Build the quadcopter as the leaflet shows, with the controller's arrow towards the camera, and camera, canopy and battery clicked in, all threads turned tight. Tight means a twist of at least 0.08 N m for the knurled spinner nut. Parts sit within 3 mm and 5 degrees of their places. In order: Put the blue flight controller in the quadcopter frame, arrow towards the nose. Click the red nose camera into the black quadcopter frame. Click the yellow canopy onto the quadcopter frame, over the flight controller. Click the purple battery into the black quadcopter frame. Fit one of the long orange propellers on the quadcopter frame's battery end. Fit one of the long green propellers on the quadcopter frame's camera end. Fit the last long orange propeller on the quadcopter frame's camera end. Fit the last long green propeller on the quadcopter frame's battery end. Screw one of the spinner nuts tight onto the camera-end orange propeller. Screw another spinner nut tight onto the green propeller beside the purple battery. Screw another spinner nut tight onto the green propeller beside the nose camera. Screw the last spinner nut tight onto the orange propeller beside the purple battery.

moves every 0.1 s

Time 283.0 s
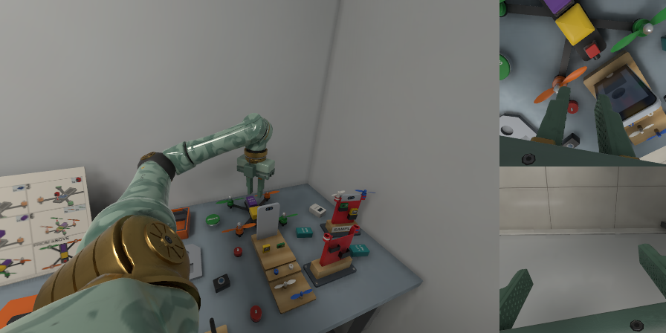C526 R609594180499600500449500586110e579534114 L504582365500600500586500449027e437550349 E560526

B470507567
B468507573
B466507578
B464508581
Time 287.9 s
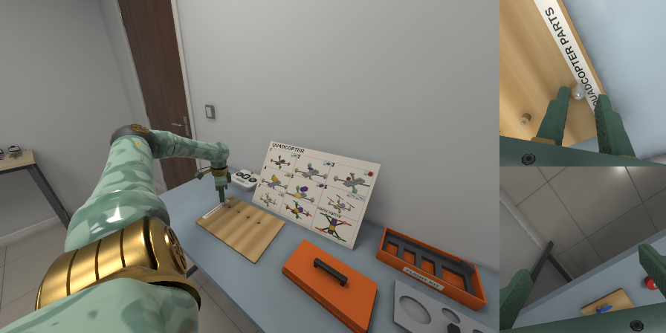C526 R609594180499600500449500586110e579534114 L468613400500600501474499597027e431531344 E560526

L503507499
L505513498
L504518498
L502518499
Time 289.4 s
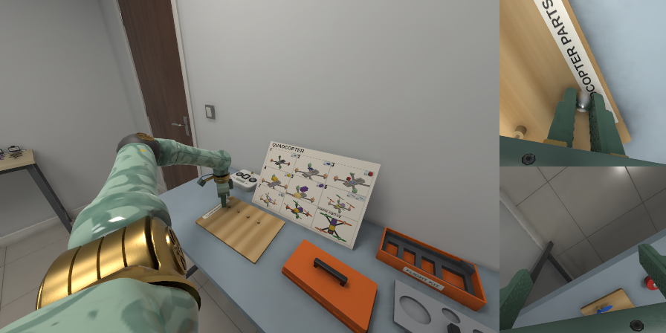C526 R609593180499600500449500586110e580534114 L470619400500600501474499597015e431535345 E560526

L501459495500493500500
L503457489500485500500
L507461482500474500500
L510469474499464500500
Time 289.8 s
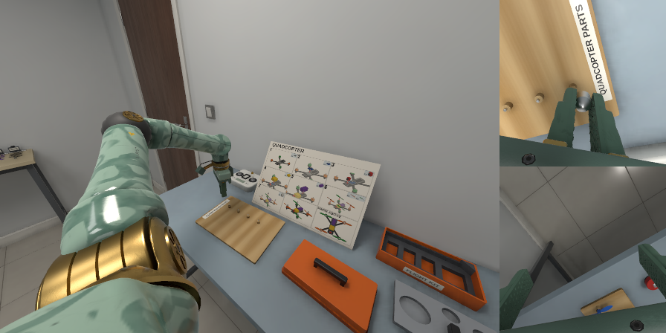C526 R609594180500600500449500586110e580534114 L472602396500600502455498589015e431521341 E560526

L512475470499459500500
L512478469499458500500
L512479470499458500500
L512479470499457500500e512465482
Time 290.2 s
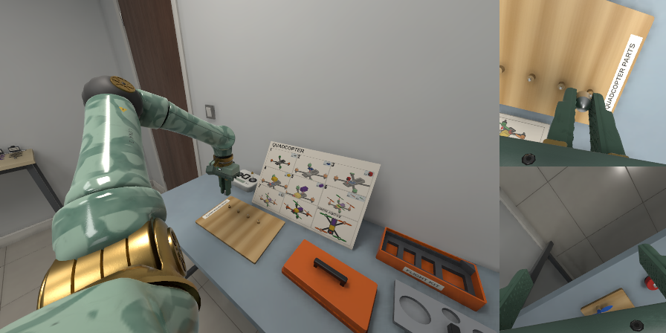C526 R609594180500600500449500586110e580534114 L477592383499600501412499548015e435504335 E560526

L513480470499458500500e505475483
L513480470499459500500e496485485
L512481472499461500500e492491487
L510483476500466500500e492493489
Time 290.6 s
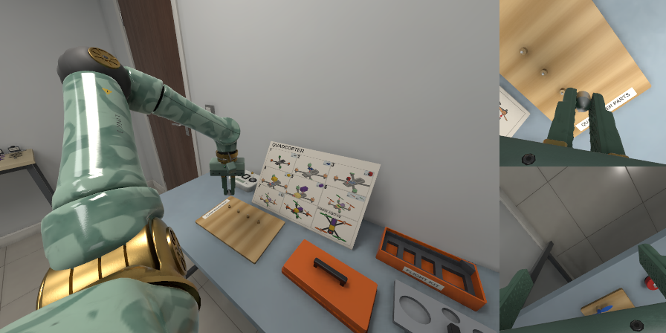C526 R609593180499600500449500586110e579534114 L482584371500600500400500491015e435496328 E560526

L506490485500479500500e495497494
hold
hold
hold
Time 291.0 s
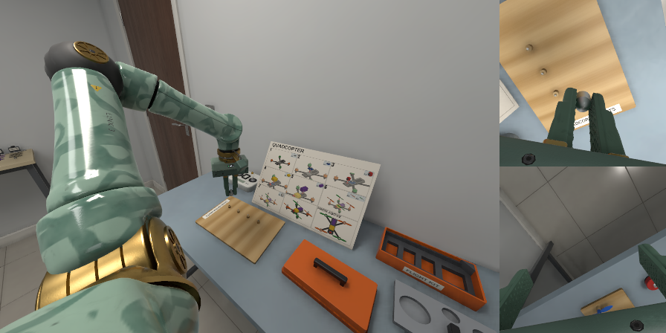C526 R609594180499600500449500586110e579534114 L484582367500600500404500473015e433495327 E560526

hold
hold
B500500499
B502499496
B505498492
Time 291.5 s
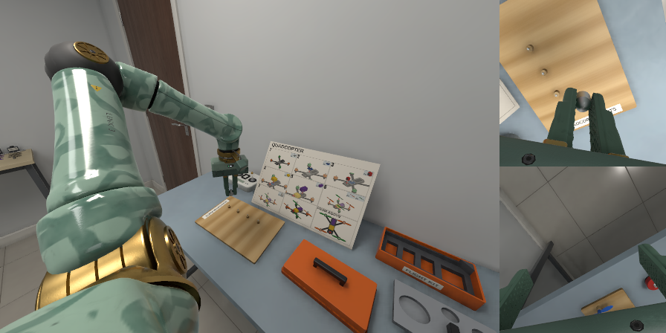C526 R609593180500600500449500586110e580534114 L484582367500600500404500473015e434495327 E560526

B507497488
B509496483
B512494479
B514493475
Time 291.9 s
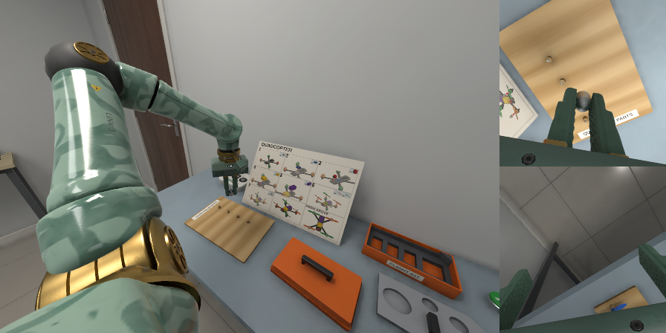C526 R609593180500600500449500586110e580534114 L484582367500600500404500473015e434495327 E560526

B516492471
B518491467
B520490463
B522489460
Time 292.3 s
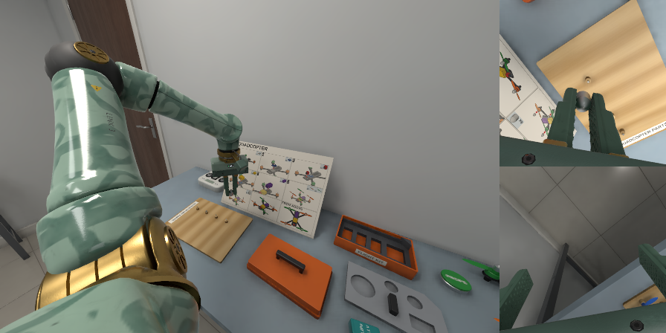C526 R609593180500600500449500586110e580534114 L484582367500600500404500473015e434495327 E560526

B524489457
B525488454
B527487451
B528486449
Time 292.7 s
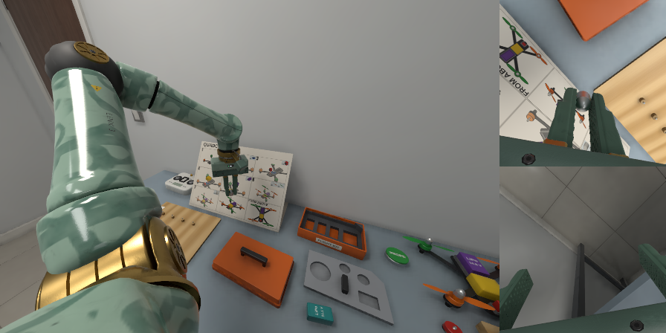C526 R609593180500600500449500586110e580534114 L484582367500600500404500473015e434495326 E560526

B529485447
B530484445
B531484444
B531484443
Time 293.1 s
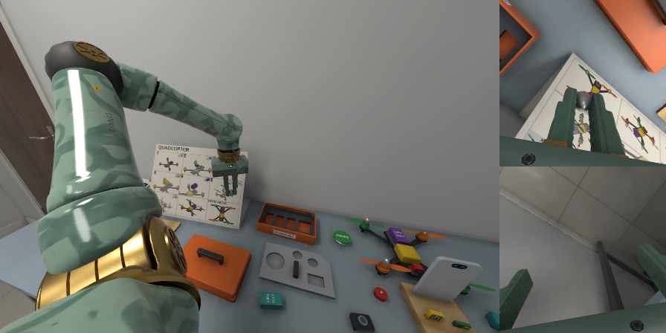C526 R609594180499600500449500586110e579534114 L484582367500600500404500473015e433495327 E560526

B532484442
B532484442
B532484442
B531484442
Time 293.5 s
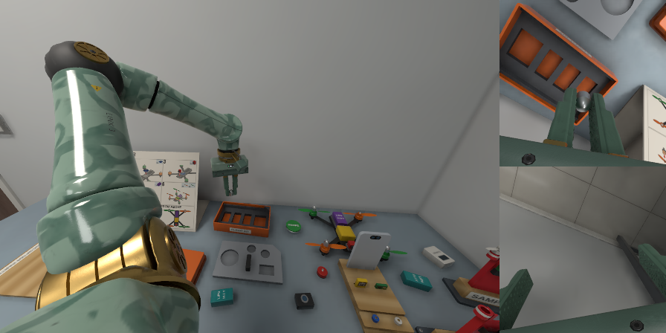C526 R609593180500600500449500586110e579534114 L484582367500600500404500473015e433495326 E560526

B531484443
B531484443
B530485445
B529485446
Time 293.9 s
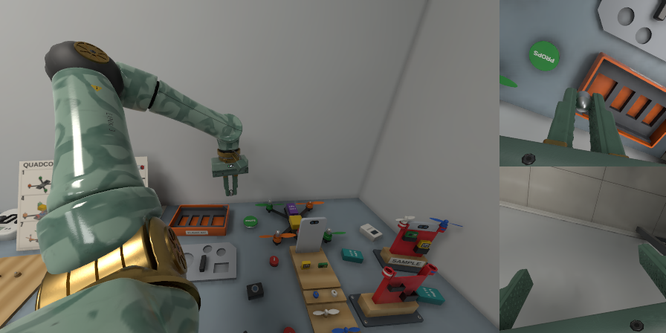C526 R609594180499600500449500586110e579534114 L484582367500600500404500473015e433495327 E560526

B528486448
B527486451
B526487454
B525488456
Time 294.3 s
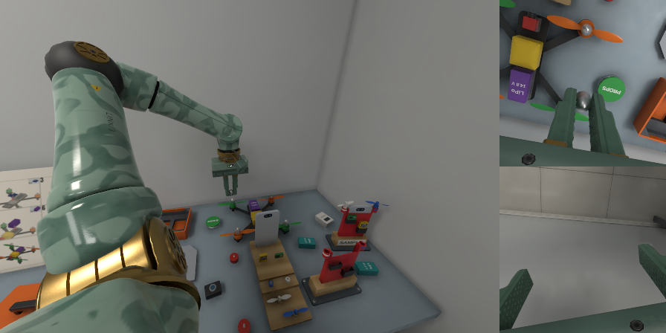C526 R609594180499600500449500586110e579534114 L484582367500600500404500473015e433495327 E560526

B523489458
B521490462
B519491465
B517492469
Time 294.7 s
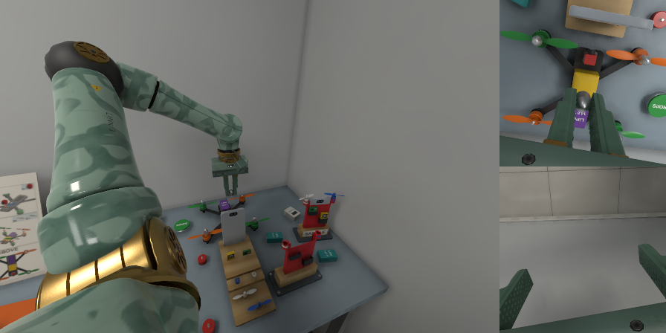C526 R609594180499600500449500586110e579534114 L484582367500600500404500473015e433495327 E560526

B515492472
B513493477
B510495481
B508497485
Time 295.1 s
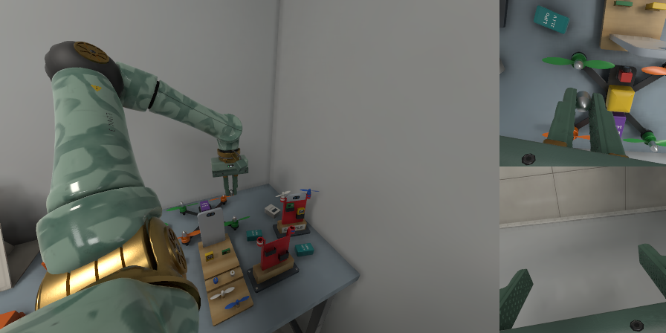C526 R609594180499600500449500586110e579534114 L484582367499600500404500473015e433495327 E560526

B506498489
B504498494
hold
hold
